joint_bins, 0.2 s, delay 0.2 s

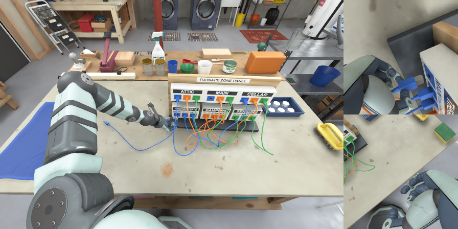R joints 152 55 37 83 74 -50 -8, 464 -332 347, -20 80 -57, 58 -38 -72, 20, tips 14 17 90, 14 62 92, 5 37 62, -8 34 56. L joints 111 51 16 103 -17 2 103, 551 260 72, 83 -55 -9, 13 4 99, 3, tips 13 -27 91, 15 -48 92, 5 -38 53, -8 -36 47. Torso joints 827. Base. Head 31 49. Camera 121 40 677, 56 34 -75, 52 -86 0

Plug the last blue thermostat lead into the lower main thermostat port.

128 128 128 128 128 128 128 62 128 128 128 128 128 128 128 128 128 128 128 128 128 128 128 125 128 126 129 0 128 128 128 128 128 128 128 128 128 128 128 128 128 128 128 128 128 128
